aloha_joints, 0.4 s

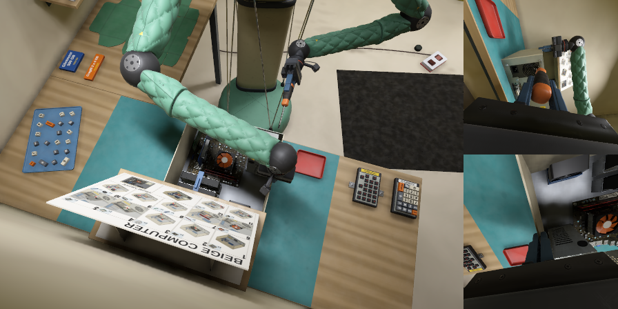R joints 67 22 -82 86 68 -87 77, 810 20 162, 0 0 -100, -24 -97 0, 3. L joints 0 46 -67 131 -75 -59 161, 451 83 159, 97 -24 0, -9 -35 93, 29. Torso joints 915. Base. Camera 1102 -98 1138, -36 -3 -93, -5 100 -1
[0.008, 0.795, -1.176, 2.293, -1.311, -1.037, 2.809, 0.26, 1.163, 0.382, -1.437, 1.499, 1.194, -1.517, 1.345, 0.03, 0.915, 0.000, 0.000, 0.000]

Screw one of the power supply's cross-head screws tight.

[0.028, 0.780, -1.159, 2.274, -1.284, -1.018, 2.804, 0.00, 1.164, 0.382, -1.438, 1.500, 1.194, -1.520, 1.346, 0.00, 0.915, 0.000, 0.000, 0.000]
